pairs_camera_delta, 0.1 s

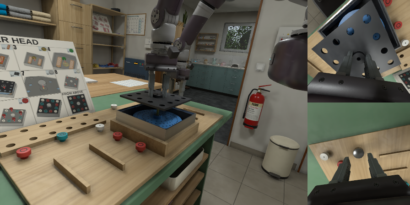R 106 -44 849, -10 95 28, 79 25 -56, 47. L 13 -31 569, -8 95 29, -99 -4 -15, 33. Base. Camera 262, 9 -95 -28

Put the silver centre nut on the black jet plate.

R: position x=+0 y=+0 z=+0 | L: position x=+4 y=+9 z=-26 rotation rx=+0.1 ry=+0.0 rz=+0.0 grip=-13 | base forward=+0 left=+0 turn_left=+0.0
